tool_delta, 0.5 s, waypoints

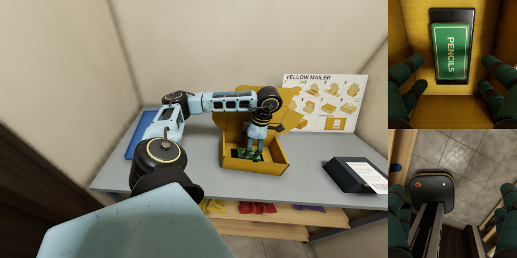R 411 325 -135, -1 100 -1, 37 0 -93, 112, tips 18 -66 131, 19 66 131, -19 66 131, -19 -66 131. L 232 416 365, 0 100 0, -16 0 -99, 68, tips 19 42 131, 19 -42 131, -19 -42 131, -19 42 131. Base. Head 68 41. Camera 1307, 0 65 76, 100 0 0

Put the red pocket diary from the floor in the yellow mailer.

R500500500500500500500t500500500i500500500m500499500r500500500 L507566419500499500499t500501500i500500500m500500500r500500500 B500500500
